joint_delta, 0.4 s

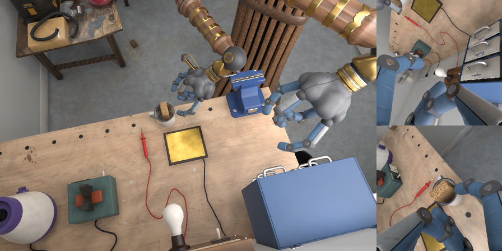R joints 29 29 -94 91 -16 -102 -76, 639 -89 163, 53 -50 -68, -49 47 -73, 0, tips 0 33 117, 53 0 179, 0 -6 152, -53 0 179. L joints -43 79 103 124 -35 -104 -128, 681 267 445, 55 -37 -74, -45 62 -65, 0, tips 0 -35 117, 53 0 179, 0 3 155, -52 0 179. Torso joints 695. Camera 991 217 1047, -30 -22 -93, -54 84 -3

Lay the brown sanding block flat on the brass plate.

R500500500485501514503500t500500503i500500500m500493494r500500500 L500500500500500500500501t500500505i500500500m500505497r500500500
